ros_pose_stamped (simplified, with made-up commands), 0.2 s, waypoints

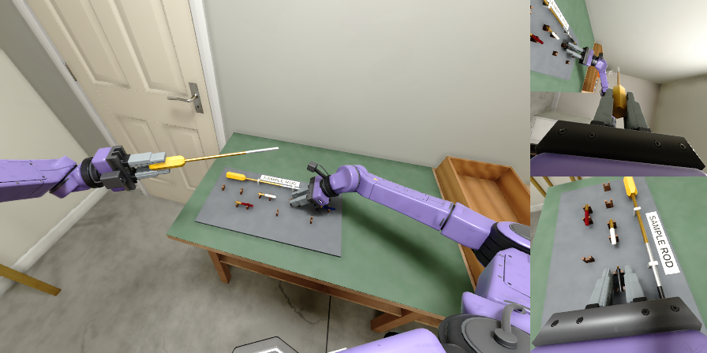R 548 -216 38, 32 63 -71, 89 -45 0, 24. L 532 143 296, 0 -100 0, 7 0 100, 22. Base. Head -12 47. Camera 128 -17 638, 67 -14 -73, -21 -98 0
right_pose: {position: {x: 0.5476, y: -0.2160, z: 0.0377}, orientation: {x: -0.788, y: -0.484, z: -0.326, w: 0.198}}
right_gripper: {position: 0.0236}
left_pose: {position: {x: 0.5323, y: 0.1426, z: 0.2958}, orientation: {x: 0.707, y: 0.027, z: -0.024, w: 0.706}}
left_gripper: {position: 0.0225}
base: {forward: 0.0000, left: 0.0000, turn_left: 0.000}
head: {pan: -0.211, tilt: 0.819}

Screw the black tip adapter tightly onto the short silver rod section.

right_pose: {position: {x: 0.5477, y: -0.2161, z: 0.0376}, orientation: {x: -0.788, y: -0.484, z: -0.326, w: 0.197}}
right_gripper: {position: 0.0000}
left_pose: {position: {x: 0.5321, y: 0.1427, z: 0.2965}, orientation: {x: 0.706, y: 0.027, z: -0.024, w: 0.707}}
left_gripper: {position: 0.0004}
base: {forward: -0.0001, left: 0.0000, turn_left: 0.000}
